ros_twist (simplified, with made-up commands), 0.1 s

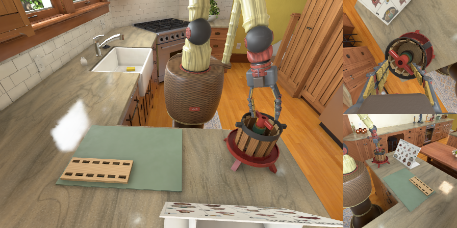R 480 234 240, 21 31 -93, -52 -77 -37, 71. Base. Camera 1028 -127 653, -79 -1 -62, -2 100 1

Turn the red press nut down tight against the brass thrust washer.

twist: {linear: {x: 0.000, y: 0.000, z: 0.000}, angular: {x: 0.00, y: 0.00, z: 0.00}}
gripper: {position: 0.070}
cmd_vel: {linear: {x: 0.000, y: 0.000}, angular: {z: 0.00}}
